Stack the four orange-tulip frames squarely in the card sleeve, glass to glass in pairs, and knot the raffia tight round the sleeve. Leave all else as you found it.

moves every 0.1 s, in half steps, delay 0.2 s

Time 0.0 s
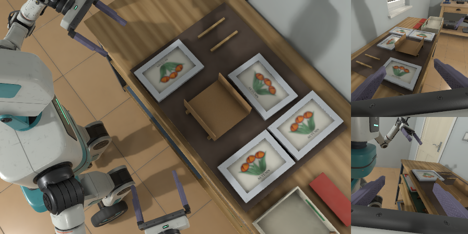C573 R464792288471523593595494531128e414800207 L433777406578547458459488410128e333804440

hold
R500506500 L500506500
R500520500e500518500 L500520500e500518500
R500536500e500536500 L500534500e501536501
R500546500e500544500 L500546500e499546499
R500548500e499544501 L500548500e497548494
R500546500e499542501 L500546500e497544497
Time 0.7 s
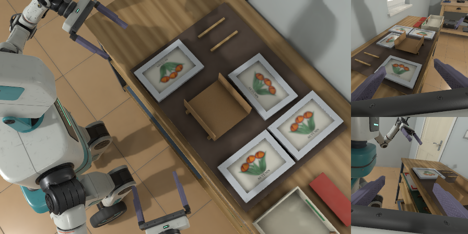C573 R464798288471523593595494531128e414804207 L433783406578547458459488410128e333808440

R500538500e500540500 L500538500e500538503
R500524500e504534498 L500524500e506526508
hold
hold
hold
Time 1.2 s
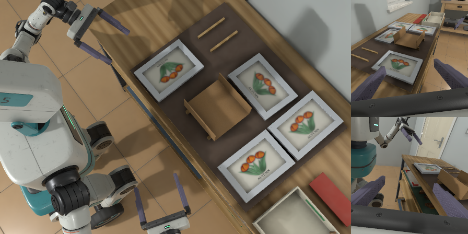C573 R464808288471523593595494531128e414815207 L433793406578547458459488410128e333819440

hold
hold
R498510520500502500460 L503494497500504500460
R494522543500504503460 L503490494503506500460
R492532566500504503460 L504488496503506500460
R490540583500506503460 L504488493501508501460
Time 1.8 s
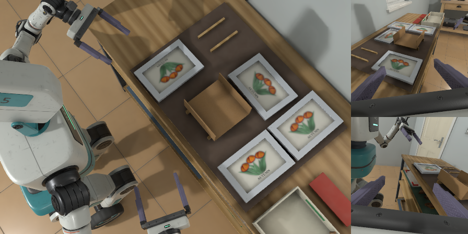C573 R464808289472523593595494530128e414816207 L433792405577547457458488410128e334819441

R489544593499508504460e502510507 L505484491504512501460
R489546593499508504460 L507480490504514501460
R491546591499508501460 L508476488504514501460
R491546591499508501478 L508476488504514501461
R489550584497510503500 L505476488504514501500
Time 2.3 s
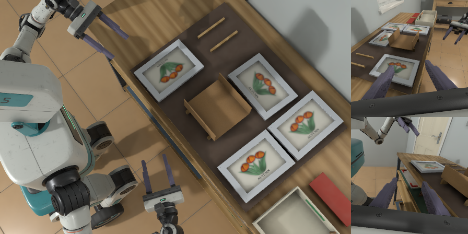C573 R461819312476522594597498525054e415819209 L435788403573549452449491414071e340814445

R491560573494512503500 L506476487506516500500
R495580547487516502500 L508476488506516500500
R500598524482520500500 L508476488504514501500
R499606513477522498500 L508476488504514501500
R499608510477522498500 L508476488504516501500
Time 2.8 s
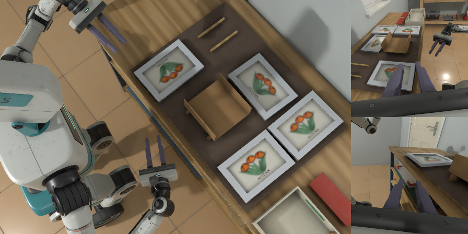C573 R459836332484527595599501516032e418824213 L437781400564552444437495422032e350807448

R499608507477522498500 L508476488504516501500
R500608506479524500500 L508476488506514500500
R504600504483526501500 L506476487506514500500
R509590502487530499500 L505476488504514501500
R511584499493532499500 L507476490504514501500
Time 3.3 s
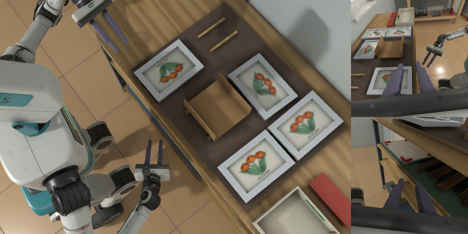C573 R458865336505545589600501494032e412826214 L439774396555556438427497432032e362800449

R514580499497534500500 L508476488503516500500
R515576498499536499500 L508476488503516500500
R514576496499536499500 L508478491504512501500e523468499
R514576496500536500500 L504482493504510501500e511468502
R513576498499536501500 L503486494503508500500e506474503
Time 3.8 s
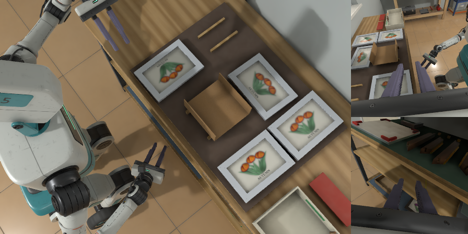C573 R461889336531550581593500464032e394836226 L441768393545559433417499444032e373792448

R519568503497532500500 L504488496503508500500e513482498
R529558510499526499500 L504488496503506500500
R545542522500518500500
R558528531499510501500
R564520536499506501500
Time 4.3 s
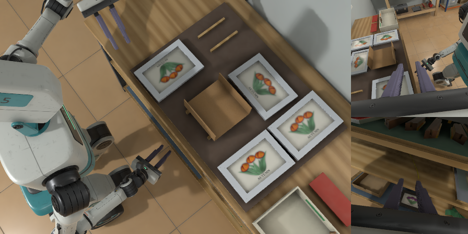C573 R467908337554550568578500437032e378844246 L442764391539562432413500451032e377786448

R563518535
R550516529500502500500
R535510521500504500500
R518504510
R506502503
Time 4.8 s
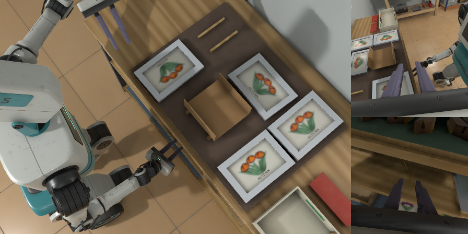C573 R483914346558550564574500433032e389851261 L442764391539562432413500451032e377785448

hold
hold
R506506505
R515514513
R524524521 L500500500
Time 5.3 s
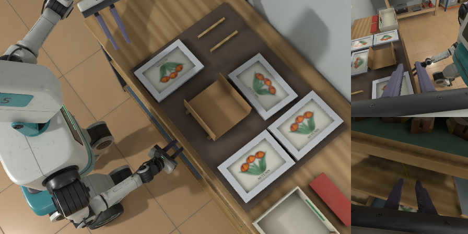C573 R485915347559550564573500432032e390851264 L442764391539562432413500451032e377785448

R528528528
R530530530
R528530528
R521528522
R512526511
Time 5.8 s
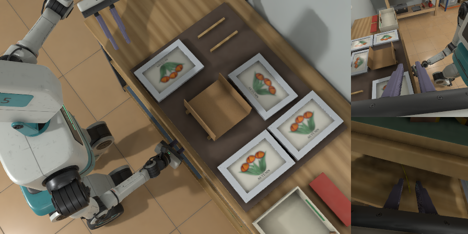C573 R492922354559550564573500432032e401853268 L442764391539562432413500451032e377785448

R504520504
R503512500
R500506500
R500504500499500501468
hold
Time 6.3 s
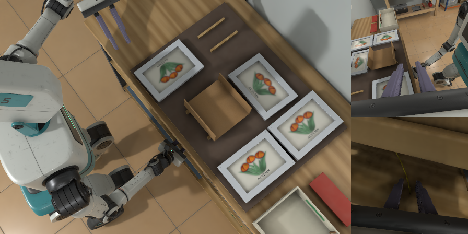C573 R495927357559549564573500432032e411853269 L442763391539562432413500451032e377785448

hold
hold
hold
hold
hold
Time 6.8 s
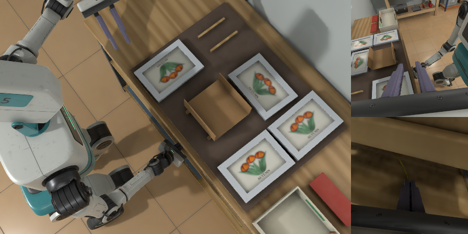C573 R495927356559550563573500432001e410853269 L442764391539562432413500451032e377785448

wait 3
R491494495
R482482490
R473468479501498499500
R466460466501496499500
R458460451501488499500
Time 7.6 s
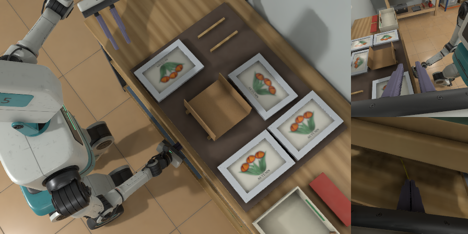C573 R492924355559550564573500432001e406853269 L442764391539562432413500451032e377785448

R452462440504480498500
R447466436506478497500
R447468436506476497500
R447470433506474497500e628408357
R445472424504474498500e633392385
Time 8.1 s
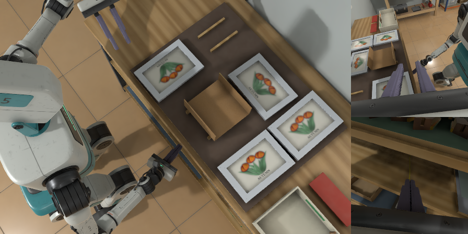C573 R480914340550547573583500444001e402848244 L442763391539562432413500451032e377785448

R444462434504474498500
R451454453503472500500
R457440491500470500500
R467428527496470499500
R470420548494470500500
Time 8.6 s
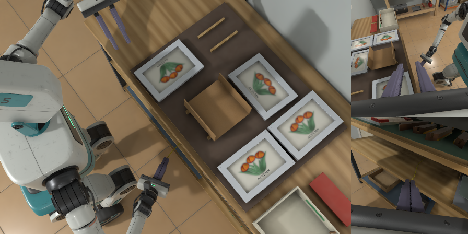C573 R465903324530545584594500466001e430822216 L442763391539562432413500451032e377785448

R472418552493470502500
R472418552493470502500
R473416554494470500500
R473416551493472502500
R471418547493472502500
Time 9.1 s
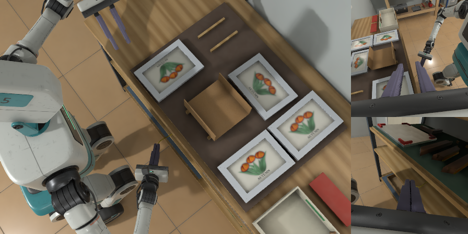C573 R457881337506550586600499494001e443810215 L442764391539562432413500451032e377785448

R478412537494476500500
R490404523497482500500
R496400513499486499500
R500400508499488499500
R502400507500490500500
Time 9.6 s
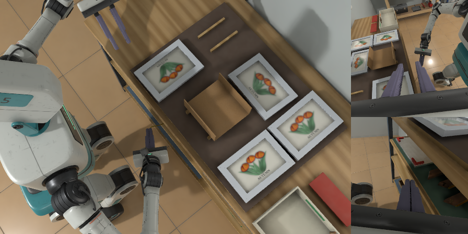C573 R452856347487555583599500515001e455799219 L442763391539562432413500451032e377785448

R503400506500490500500
R503400506500488500500
R502400504500488500500
R502400504500490500500
R502400507499490501500
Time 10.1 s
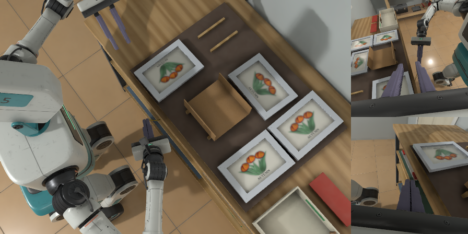C573 R453828348479556580597500525001e458790219 L442763391539562432413500451032e377785448

R502416504499492501500
R502438504500494500500
R501464501500496500500
hold
hold
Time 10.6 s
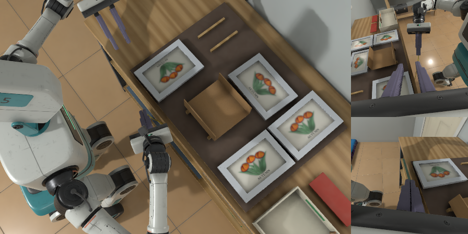C573 R453806349473557577595500532001e464787224 L442763391539562432413500451032e377785448

hold
hold
hold
R501500501
hold
hold
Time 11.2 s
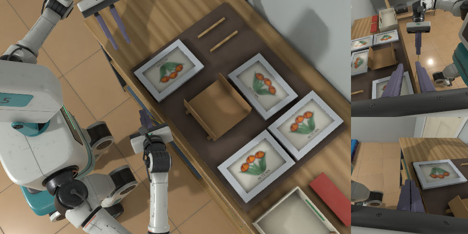C573 R453805349473557577594500533001e464787224 L442763391539562432413500451032e377785448

hold
B500500497
B500500490
B500500481
B500500472
L501500499500502500500 B500500464
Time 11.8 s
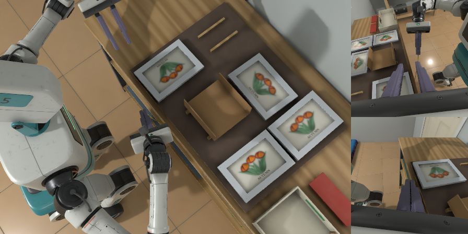C573 R453805348474557578595500532001e463787223 L443763390538562431412500452032e379785447

B500500456
R501500499 B500500448
B500500442
B500500436
B500500431
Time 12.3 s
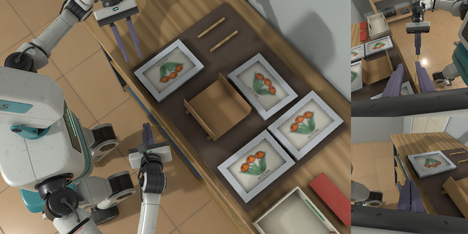C573 R457805334486557581599500517001e447787209 L453764377527562426406500466032e398785443

R499502499 L500500497 B500500427
B500500424
B500500422
B500500421
B500500421
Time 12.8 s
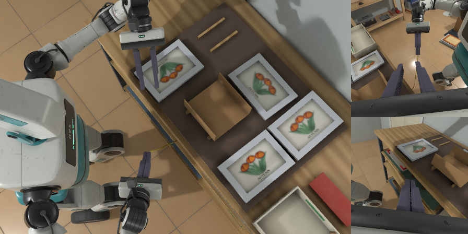C573 R457806308508557582599500490001e414787191 L465764351506562421400500493032e430785430

B500500421
B500500423
B500500427
B500500431
B500500435
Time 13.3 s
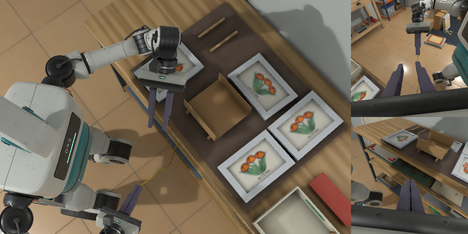C573 R450806280532557575592500460001e373787181 L470764318482562423403500524032e461785404

B500500441
L501500501 B500500448
B500500455
B500500463
R501500501 B500500471
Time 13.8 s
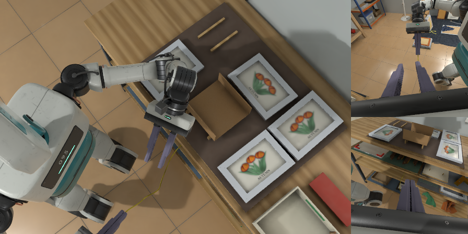C573 R438806261550557565580500439001e340787183 L467764293464562430411500546032e478785378

B500500480
L500500503 B500500488
B502500496
B509500500
R503500500 B521500501
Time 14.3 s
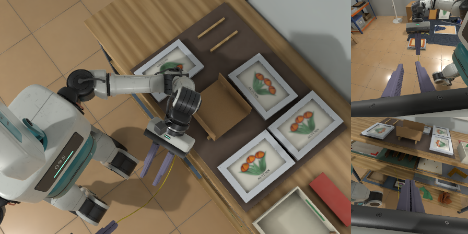C573 R432806254556557560573500432001e327787186 L464764283457562434416500555032e484785367

B534500500
B544500500
B552500500
R500500500 B558500501
B562500501
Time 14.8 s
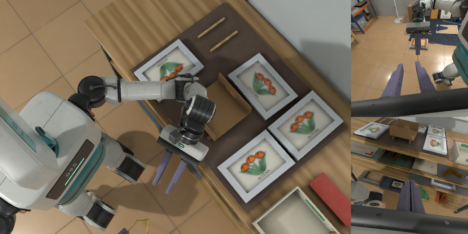C573 R443806246556557560573500432001e339787178 L476763276457562434416501555032e495785359

B562500500
B560500500
B555500500
B548500500
B540500500
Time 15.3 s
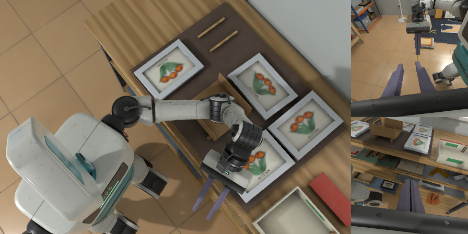C573 R472806228556557560573500432001e367787160 L504764257457562434416500555032e524785341

L499498501 B529500501
B517500500
B505500501
B499500505
B499500513
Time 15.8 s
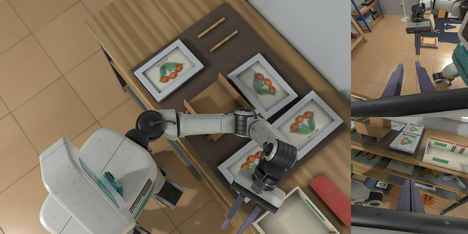C573 R489806217555557560573501432001e384787149 L521764247457562434416500555032e540785330

B500500522
B501500530
L500500503 B501500537
R501500501 B500500544
B500500551
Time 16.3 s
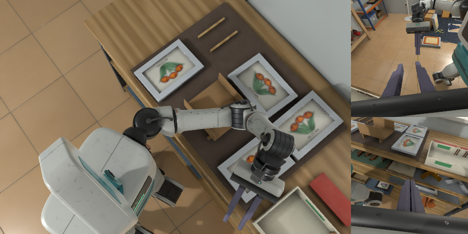C573 R492806222552557564577500437001e392787147 L523763253462562431413500549032e537785338

B500500557
L500500500500498500500 B500500563
B500500568
B500500572
B500500575
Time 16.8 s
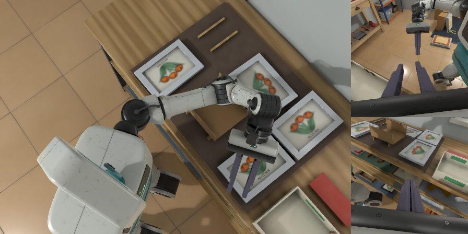C573 R503806238538557573589501454001e421787145 L527764275477562425404500530032e523785361

B500500578
B500500579
B500500580
B500500580
L499500501 B500500580
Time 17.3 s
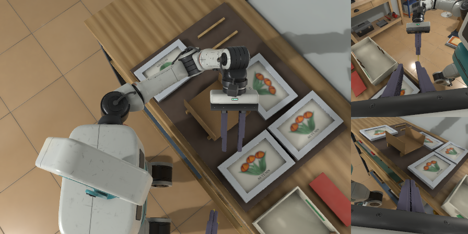C573 R513806264515557581598501482001e461787151 L524763307500562421400500500032e495785388

B500500578
L500500500 B500500576
B500500572
B500500568
B500500563
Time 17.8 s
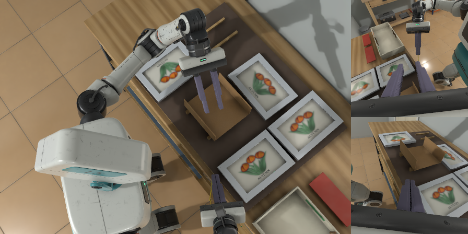C573 R514806293489557581599501512001e499787169 L512763337524562425405500470032e460786406

B500500558
B500500552
B500500545
L501500499 B500500538
B500500531
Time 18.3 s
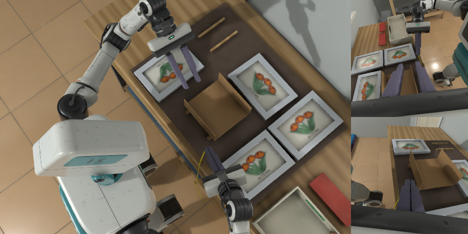C573 R508806315471557576593501536001e523787191 L496763357541562433414500448032e429786412

B500500523
B500500514
R500500497 L501500499500502500500 B500500506
hold
hold
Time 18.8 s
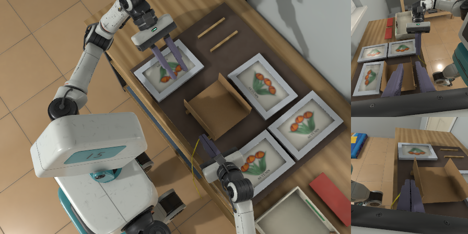C573 R504806324463557573589500545001e532787203 L488763365548562438421500439032e415785412

hold
hold
hold
hold
hold
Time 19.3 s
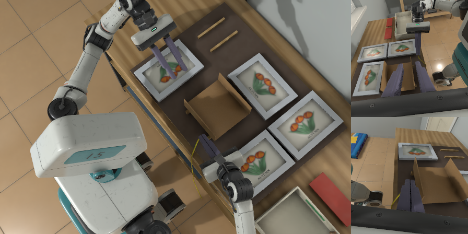C573 R504806324463557573589500545001e532787203 L488763365548562437420500440032e416785412

hold
hold
hold
hold
hold
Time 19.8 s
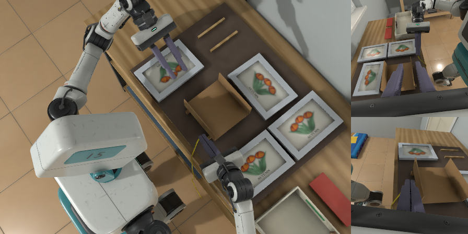C573 R504806324463557573589500545001e532787203 L488763365548562437420500440032e416785412

hold
hold
hold
hold
L504522496
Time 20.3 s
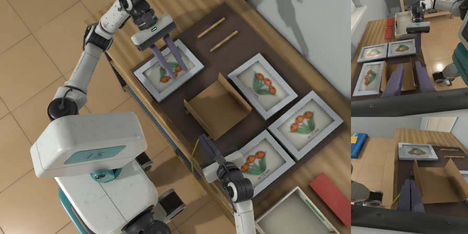C573 R504806324463557573589500545001e532787203 L488763365548562437420500440032e416785412

L508546488499500499500
L512572484
L516590479497500497500
L517600478
L516600479497500500500
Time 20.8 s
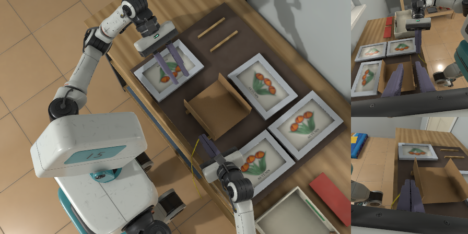C573 R504806324462557573589500545001e532787203 L489773363548561437420501440032e413792411

L516598477497500500500
L516598477497498497500
L516594479
L515586481499500499500
L515572481
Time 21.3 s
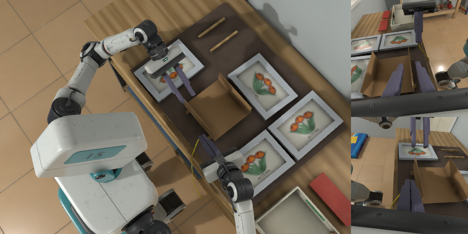C573 R504806324462557573589500545001e532787203 L494801356549558435421500439032e404810407

L512560484e493532481
L509546487e496526483
L505532491
L503516497
L501504499
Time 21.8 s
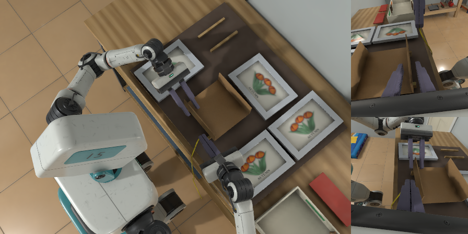C573 R504806324463557573589500545001e532787203 L498820351550557435420500439032e400820401

hold
L500498500500500500468
hold
hold
hold
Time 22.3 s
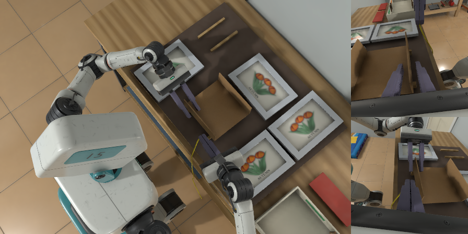C573 R504806324463557573589500545001e532787203 L498822351550557435420500439032e400821400

hold
hold
hold
hold
hold
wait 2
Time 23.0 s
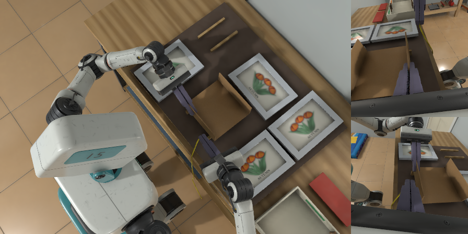C573 R504806324463557573589500545001e532787203 L498821351550557435420500439003e400821400

hold
hold
L500490500
L500478500
L497466503
L493462507
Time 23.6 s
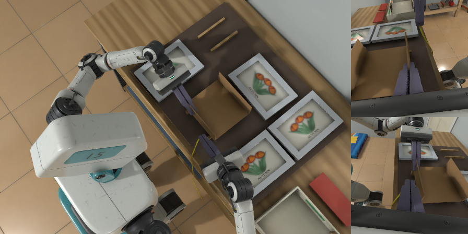C573 R504806324463557573589500545001e532787203 L498820351550557435421500439003e400821401

L480470525
L465484544
L458494559
R497502503 L454498563
R485510514500498500500 L451500563
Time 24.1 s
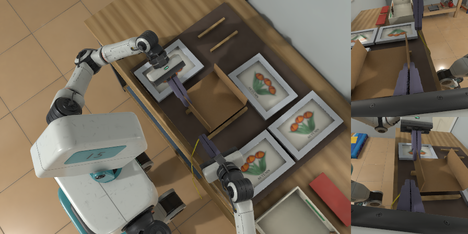C573 R504806324462557573589500546001e532787203 L493813358550557435421500439003e398817404

R469520526500496500500 L450502565
R451534542500494500500 L451500566
R439544553500492500500 L454500563
R442546558500490500500 L463502550
R458546556501492499500 L474502535
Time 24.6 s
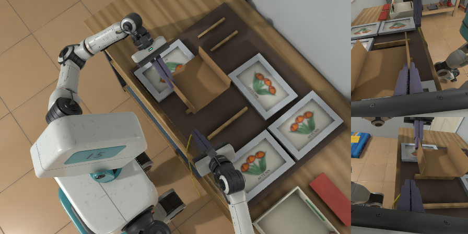C573 R496811332460557571587500549001e535791210 L479813376550557435421500439003e383812405

R501546552501496499500 L487500518
R544544547500498500500
R569542546 L500500500
R580538545
R586528545
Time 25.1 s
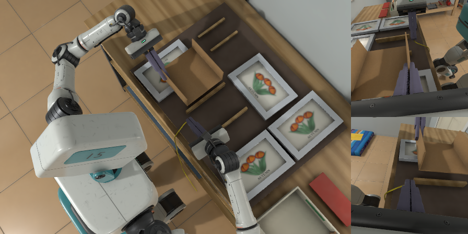C573 R495824346456557569584500554001e538801227 L474813383550557435420500439003e378810406

R590516543
R592508545
R592508545
R590508543
R586508542
